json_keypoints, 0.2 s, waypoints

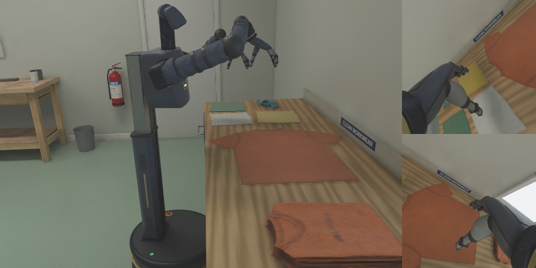R 508 56 1245, 0 0 -100, 100 0 0, 96, tips 15 -12 123, 21 106 124, 4 106 125, -13 107 122, -28 104 102. L 366 453 1173, 0 0 -100, -100 0 0, 96, tips 15 12 123, 21 -106 124, 4 -106 125, -13 -107 122, -28 -104 102. Base. Camera 460 -1606 1490, -15 93 -34, 99 15 -4
{"right": {"points": [508.5, 56.2, 1365.0, 450.1, 56.2, 1245.2, 566.1, 56.2, 1244.7], "thumb": [14.9, -12.0, 123.1], "index": [21.1, 105.7, 124.2], "middle": [3.9, 106.3, 125.3], "ring": [-12.6, 106.7, 121.6], "little": [-28.2, 104.4, 102.2]}, "left": {"points": [366.7, 453.1, 1293.1, 308.3, 453.2, 1173.3, 424.3, 453.1, 1172.9], "thumb": [15.0, 12.0, 123.1], "index": [21.1, -105.7, 124.2], "middle": [4.0, -106.2, 125.3], "ring": [-12.5, -106.9, 121.5], "little": [-28.1, -104.4, 102.2]}, "base": [0.0, 0.0, 0.000]}

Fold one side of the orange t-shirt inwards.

{"right": {"points": [506.2, 56.7, 1365.6, 448.1, 56.6, 1245.6, 564.1, 56.6, 1245.5]}, "left": {"points": [364.4, 453.5, 1294.3, 306.4, 453.5, 1174.3, 422.4, 453.5, 1174.3]}, "base": [-34.9, -1.4, 0.090]}
